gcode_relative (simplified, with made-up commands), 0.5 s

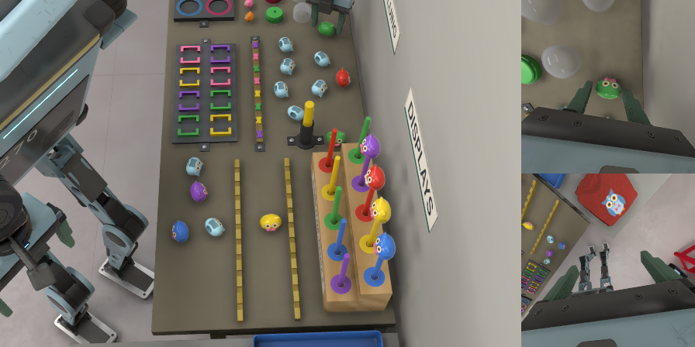R 370 -224 397, 0 0 -100, 0 -100 0, 110. L 305 729 30, 0 0 -100, 98 20 0, 55. Camera 810 -339 1206, -29 44 -85, 83 56 0

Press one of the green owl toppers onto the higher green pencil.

T2 G91 G1 X0.0 Y-0.2 Z-10.9 A0.0 B0.0 C0.0 S40.0
